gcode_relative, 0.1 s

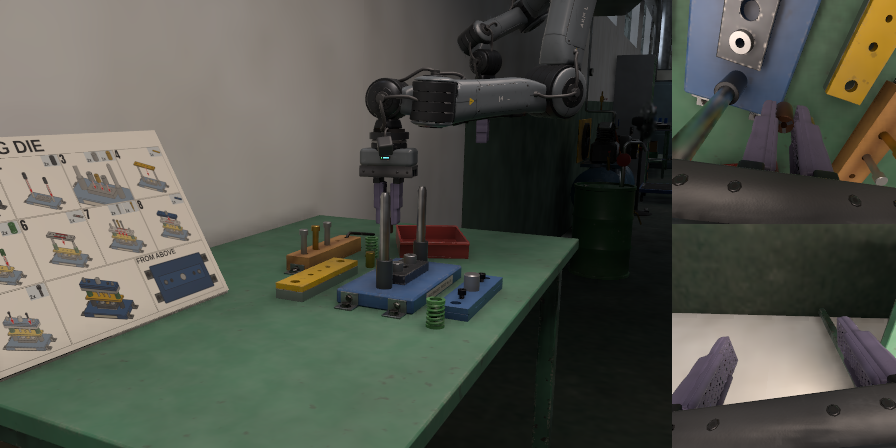R 245 -306 1067, 0 0 -100, 0 100 0, 94. L 362 461 961, -1 1 -100, 100 -7 -1, 17. Base. Camera 139 1605 1160, 27 -95 -18, -96 -27 0

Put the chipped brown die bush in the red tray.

T2 G91 G1 X1.1 Y-23.9 Z-2.4 A0.0 B0.0 C0.0 S0.0
